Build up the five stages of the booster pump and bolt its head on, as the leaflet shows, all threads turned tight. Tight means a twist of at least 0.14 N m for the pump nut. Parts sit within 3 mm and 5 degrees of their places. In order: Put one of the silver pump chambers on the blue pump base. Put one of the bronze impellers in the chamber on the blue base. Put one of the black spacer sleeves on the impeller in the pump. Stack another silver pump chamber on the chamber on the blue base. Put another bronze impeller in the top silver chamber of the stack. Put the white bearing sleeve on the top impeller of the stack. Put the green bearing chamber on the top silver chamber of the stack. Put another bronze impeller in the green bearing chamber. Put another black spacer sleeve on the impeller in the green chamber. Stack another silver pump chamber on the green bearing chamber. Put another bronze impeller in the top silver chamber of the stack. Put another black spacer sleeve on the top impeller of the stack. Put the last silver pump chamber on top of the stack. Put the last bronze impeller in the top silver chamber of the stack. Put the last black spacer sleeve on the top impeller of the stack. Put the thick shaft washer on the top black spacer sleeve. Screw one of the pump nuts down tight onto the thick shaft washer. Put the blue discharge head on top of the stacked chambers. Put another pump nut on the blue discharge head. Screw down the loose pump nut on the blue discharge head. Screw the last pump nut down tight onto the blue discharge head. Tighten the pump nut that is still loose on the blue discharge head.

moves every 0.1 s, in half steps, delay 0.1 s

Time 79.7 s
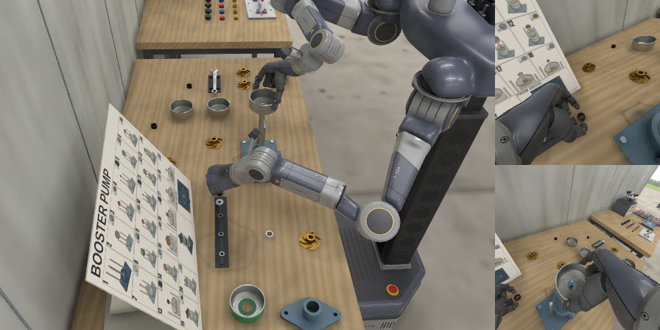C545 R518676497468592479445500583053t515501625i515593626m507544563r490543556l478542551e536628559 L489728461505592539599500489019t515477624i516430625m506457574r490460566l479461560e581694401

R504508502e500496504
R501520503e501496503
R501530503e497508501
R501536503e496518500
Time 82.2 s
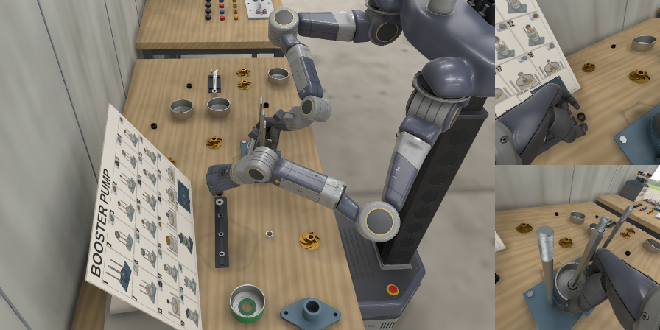C545 R518724497468592479445500583057t517498624i514595625m507545563r490543556l478542551e533652554 L489728461505592539599500489019t515477624i516430625m506457574r490460566l479461560e581694401

R501438503t500495500i501505500m500499503r500499502l500499501e497466512
R503416503t499496500i501503500m500499506r501497503l501497503e500452513
R504404502t498498500r500499505l501498505e501446516
R502398501m500500506r500499503e504446515
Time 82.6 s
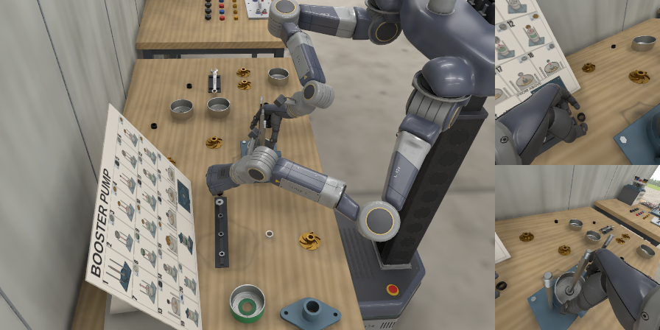C545 R518710497468592479445500583064t517493624i514600625m507544567r490541558l478539553e533645556 L489728461505592539599500489019t515477624i516430625m506457574r490460566l479461560e582693401

R500398500m500500505r500501505e508440512
R502400501i501500500m500499505r500499505l500501503e514422509
R499406502500498500500r500499505e518422513
R478432505500490500500l500500502
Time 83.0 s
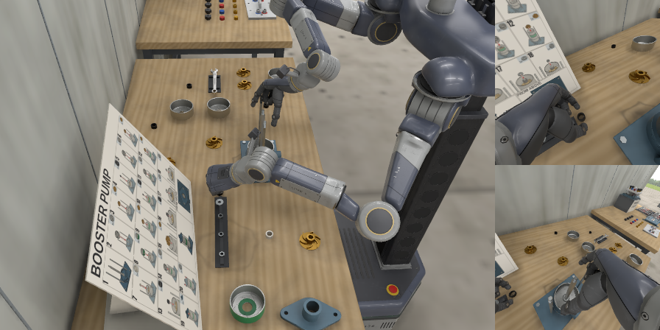C545 R518687497468592479445500583063t515493624i515599625m507544573r490541564l478540557e535631558 L489727461505592539599500489019t515477624i516430625m506457574r490460566l479461560e581693401

R452464513500482500500t500505500i500495500l501499502
R429492520497474501500t500513500i500487500
R418510524497468501500i500487500e510508569
R422524526500464500500t500511500i500488500e511514567
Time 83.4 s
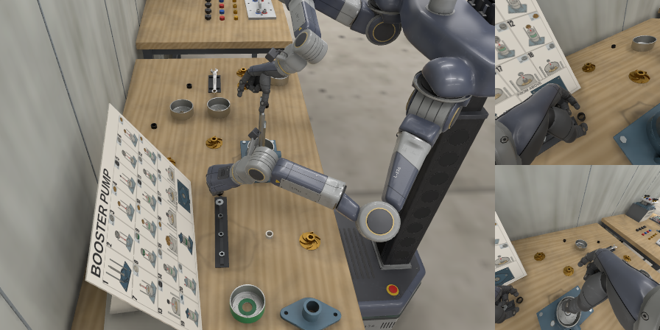C545 R506681500472592473432501574050t516502625i515590625m507543574r490540566l479539559e538625568 L489728461505592539599500489019t515477624i516430625m506457574r490460566l479461560e581694401

R430534527499464502500t500512500i500488500e512524565
R445548529499464502500t500512500i500488500e513534563
R457562531499464502500t500511500i500489500e514544561
R468574531499464502500t500509500i500495500e515546558
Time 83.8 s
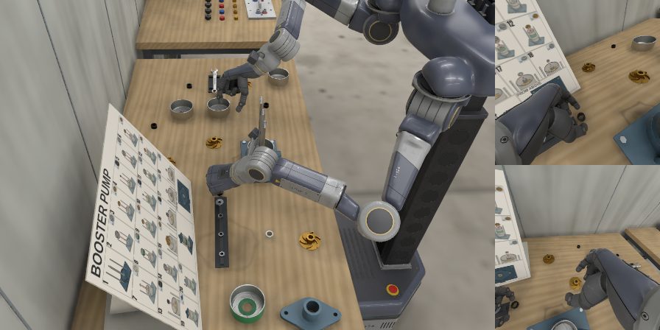C545 R492690505480592467415500553029t515516625i515576625m507543574r490540566l479539559e541629582 L489728461505592539599500489019t515477624i516430625m506457574r490460566l479461560e582694401

R476582533498466499500t500499500e518546552
R480586533498466499500t500506499i501491499m500500499r500500499l500500499e519548549
R480586533499464502500t500500499i500498500m499500500r500501500l500500501e518552541
R480586533499464502500t500510498i501492498m500500499r500500499l500500499e517546534
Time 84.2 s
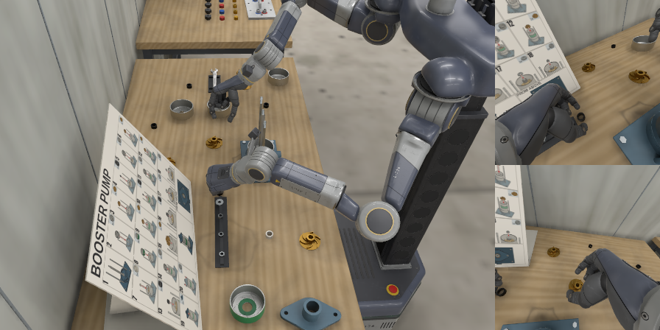C545 R486708512489592462404501528020t515521624i516569625m507543574r490540566l479539559e544639594 L489727461505592539599500489019t515477624i516430625m506457574r490460566l479461560e581694401

R483582532500466500500t499501500i499503500m500500501r500500501l500500501
R486568526500474500500
R489548519497480501500t500497501
R498526510
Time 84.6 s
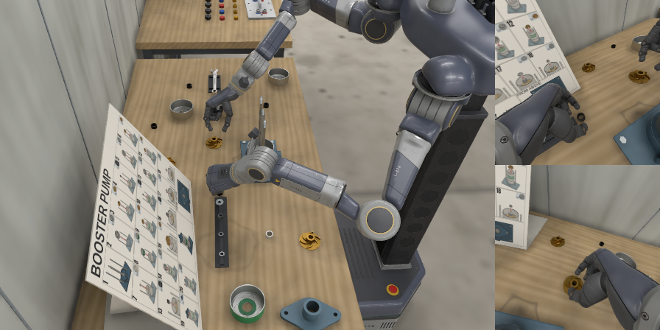C545 R482724518498592461400500506017t515524624i515569625m507543574r490540567l479539560e548647600 L489728461505592539599500489019t515477624i516430625m506457574r490460566l479461560e582693401

R503508503500498500500
Rr500500499
hold
R500498500
hold
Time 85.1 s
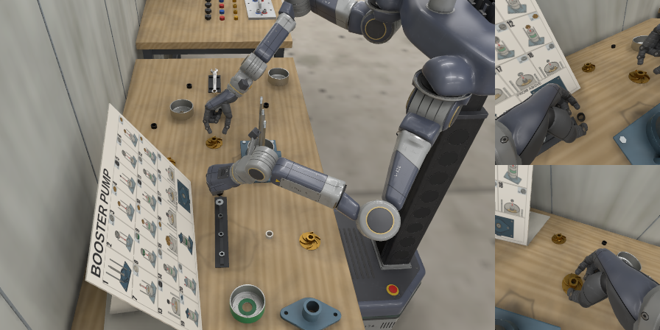C545 R482726519499592460400500503019t515523624i515570625m507543574r490540566l479539560e548649600 L489727461505592539599500489019t515477624i516430625m506457574r490460566l479461560e582693401

hold
hold
R494514499
R487530500502504501500e490522484
R489530499e490520484
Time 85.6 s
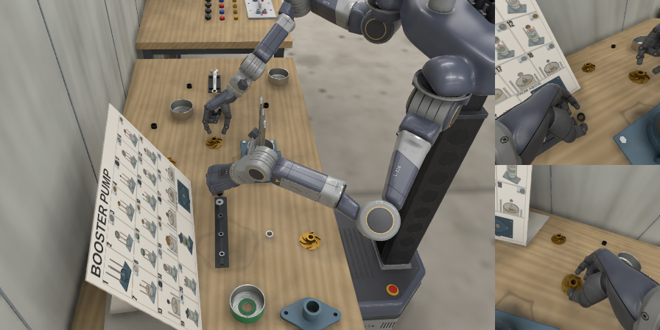C545 R481727519499592460400500503019t515523624i515570625m507543574r490540566l479539560e548650600 L489727461505592539599500489019t515477624i516430625m506457574r490460566l479461560e582693401

R496522498
R502518501
R504516502
R502508501
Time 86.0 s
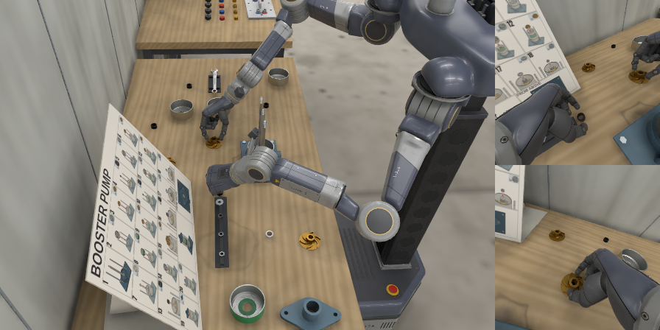C545 R479733519498592461400500504019t515523624i515570625m507543574r490540566l479539560e547654598 L489728461505592539599500489019t515477624i516430625m506457574r490460566l479461560e581694401

hold
hold
Rt500505500i500496500
Rt499504500
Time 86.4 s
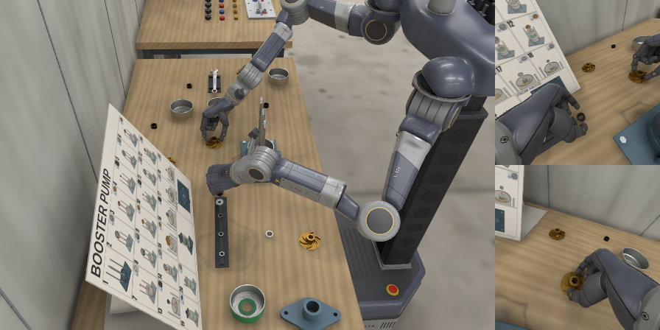C545 R479734519498592461400500504019t516523624i515570625m507543574r490540566l479539560e547655598 L489727461505592539599500489019t515477624i516430625m506457574r490460566l479461560e581694401

Rt499504500
Rt499504500i500496500
Rt499504500i500501500
R502500501t499504500
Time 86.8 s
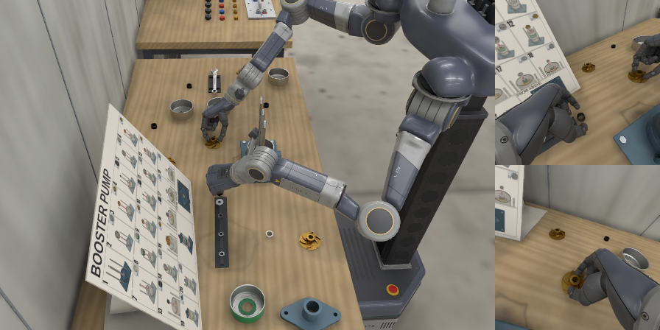C545 R479734519498592461400500504014t516527624i515567625m507543574r490540566l479539560e547655598 L489727461505592539599500489019t515477624i516430625m506457574r490460566l479461560e581694401

Rt499504500
Rt499504500
Rt499504500
Rt499505500
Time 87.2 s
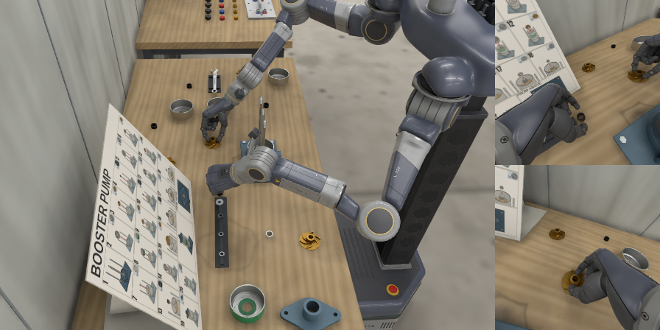C545 R479734519498592461400500505011t516531625i515569625m507543574r490540566l479539560e547655598 L489727461505592539599500489019t515477624i516430625m506457574r490460566l479461560e581694401

Rt499505500i499500500
Rt499505500
Rt499501499i500499500
Rt500505498i501494499m500500499l500500499
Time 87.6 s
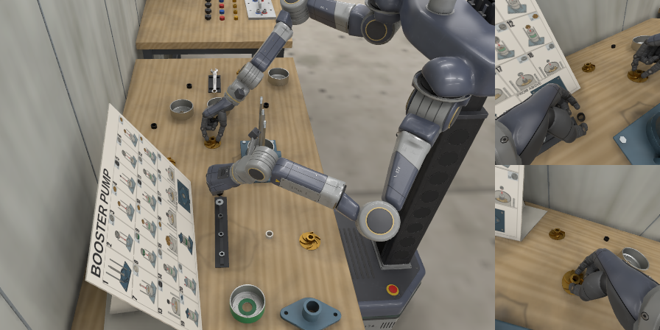C545 R479734519498592461400500504008t516534625i514570625m507543574r490540566l479539560e547655598 L489727461505592539599500489019t515477624i516430625m506457574r490460566l479461560e581694401

Rt500508497i502489498m500500497r500500497l501500497
Rt501511496i502487497
Rm500500497r500500497
Rm500500497r500500497l501501497
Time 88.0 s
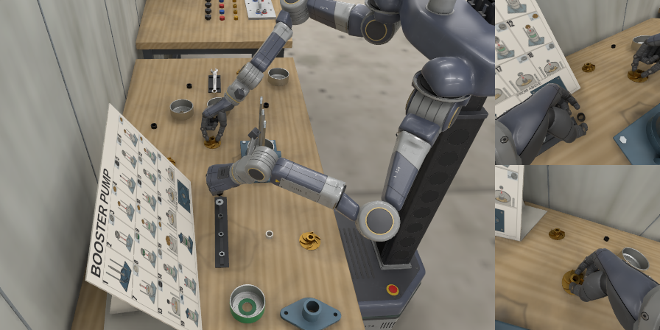C545 R479734519498592461400500505006t516535624i515568625m507543572r490540564l479539558e547655598 L489728461505592539599500489019t515477624i516430625m506457574r490460566l479461560e581694401

Rt500507498i501493498m500500497
Rt500504499i500496499m500500497r500500497
Rm500500497r500501498l500501498
hold
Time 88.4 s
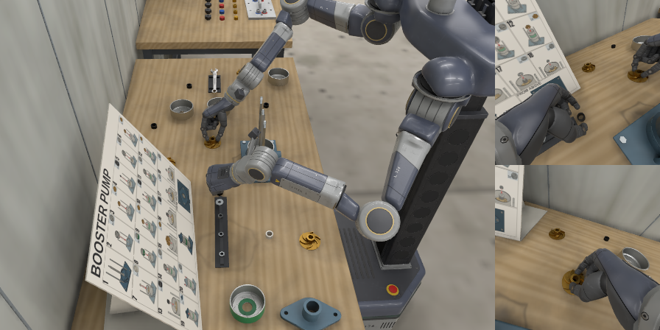C545 R479734519498592461400500505006t516535624i515569625m507543568r490540560l479540555e547655598 L489727461505592539599500489019t515477624i516430625m506457574r490460566l479461560e581694401

Rm500501499
R502494501
R503470499
R509442495500502500500e500460504
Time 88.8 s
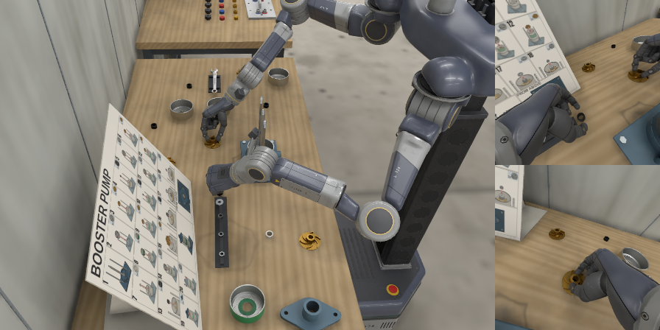C545 R479733519498592461400500505007t516534624i515569625m507544567r490541559l479541553e547655598 L489728461505592539599500489019t515477624i516430625m506457574r490460566l479461560e581694401

R523426489500512500500t500505499i501494499e500456504
R534420483500524500500e500466500
R543420478500530500500t500507499i501493499m500500499r499501499e496468494
R549422474500532500500t501508498i501492499l500500499e491466482
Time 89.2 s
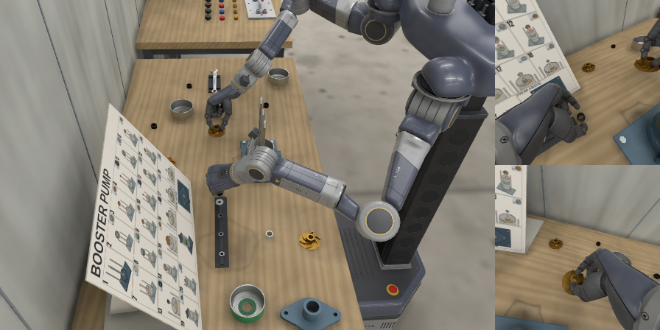C545 R484717517494592462401500517007t515534624i515568625m507544567r490541559l479541553e547646599 L489728461505592539599500489019t515477624i516430625m506457574r490460566l479461560e582694401

R551424471500534500500t501509497i501491498m500500498r500501498l500501498e484466473
R551424471500534500500t501510497i501490498m500501498r500501498e480464462
R550422472500532500500t501511496i501489497m500501498r500501498e480458458
R550424472500532500500l500500499e480460449
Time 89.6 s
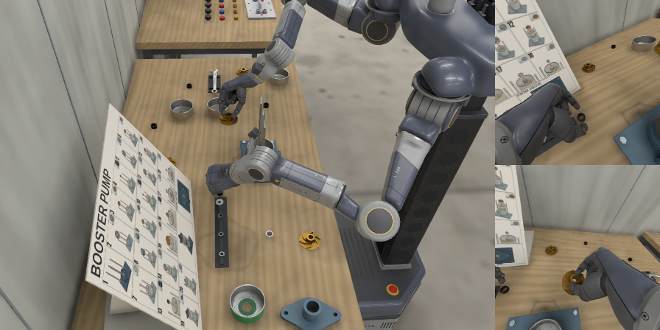C545 R494701511484592464409500541007t515535624i515568625m507545564r490542557l478542552e544638594 L489727461505592539599500489019t515477624i516430625m506457574r490460566l479461560e581693401

R551424471500534500500m500500499e479458440
R551424471501534498500r500501499e481460436
R551424471501534498500e485460433
R554432470500532500500e487464428
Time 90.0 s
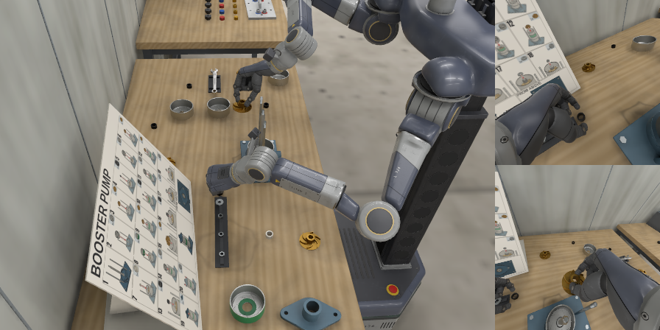C545 R503686506476592469420500560007t515535624i515568625m507545563r490543556l478541551e541629582 L489728461505592539599500489019t515477624i516430625m506457574r490460566l479461560e581694401

R558454465500532500500e486476425
R558478465500530500500e487490419
R542504475500524500500e489504438
R523520489501516498500
